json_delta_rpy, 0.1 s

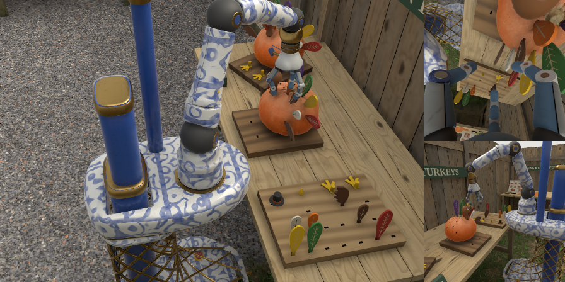R 412 221 297, 0 -16 -99, 99 -14 2, 71, tips 0 -43 147, 37 22 147, -38 22 147. Base. Camera -123 -958 1230, 16 72 -68, 98 -22 0

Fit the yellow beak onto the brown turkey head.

{"arm": {"position": {"x": -0.2, "y": -19.5, "z": -11.3}, "rotation": {"roll": 0.8, "pitch": -0.2, "yaw": -2.0}}}
